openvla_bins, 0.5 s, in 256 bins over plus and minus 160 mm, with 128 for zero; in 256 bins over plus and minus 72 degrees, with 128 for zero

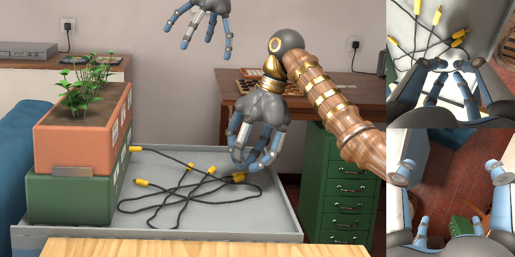R 13 -281 1653, -34 86 37, 35 -24 90, 195, tips 0 -110 179, 109 0 179, 0 109 179, -109 0 179. L 125 77 1224, -29 92 27, 56 -7 82, 24, tips 0 22 179, 22 0 179, 0 -22 179, -22 0 179. Camera 510, 3 -95 -30

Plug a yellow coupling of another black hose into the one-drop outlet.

128 128 128 128 128 128 255 128 128 128 128 128 128 128 128 128 128 128 128 151 139 116 128 130 115 32 128 128 128 128 128 128 128 128 128 128 128 128
